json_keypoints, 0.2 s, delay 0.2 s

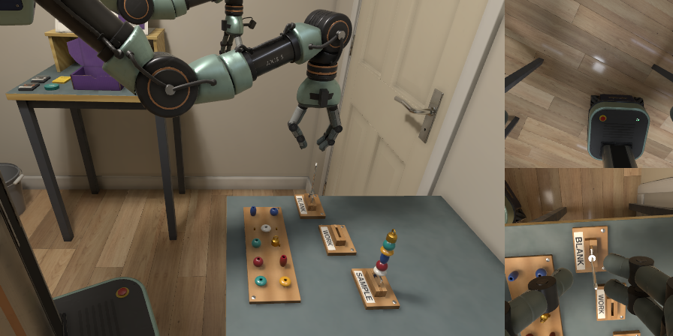R 599 -313 165, 3 -1 -100, 91 -41 3, 24, tips 0 -21 145, 12 20 146, -12 20 146. L 657 238 207, 0 0 -100, 0 -100 0, 126, tips 0 75 145, 12 -74 147, -12 -74 147. Base. Camera 154 -836 502, 42 74 -52, 88 -46 4
{"right": {"points": [595.9, -311.5, 284.6, 579.3, -303.8, 164.0, 619.3, -321.6, 165.3], "thumb": [0.0, -21.3, 145.3], "index": [11.5, 19.6, 146.1], "middle": [-11.5, 19.6, 146.1]}, "left": {"points": [657.4, 238.2, 327.3, 657.1, 165.3, 207.2, 657.2, 311.4, 207.4], "thumb": [0.0, 75.1, 145.4], "index": [11.5, -74.1, 146.5], "middle": [-11.5, -74.1, 146.5]}, "base": [0.0, 0.0, 0.000]}

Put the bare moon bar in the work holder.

{"right": {"points": [581.0, -330.4, 211.5, 575.8, -327.9, 89.7, 615.6, -345.7, 95.6], "thumb": [0.0, -21.2, 145.3], "index": [11.5, 20.0, 146.2], "middle": [-11.5, 20.0, 146.2]}, "left": {"points": [657.1, 237.2, 327.6, 656.8, 164.5, 207.4, 656.9, 310.6, 207.8]}}
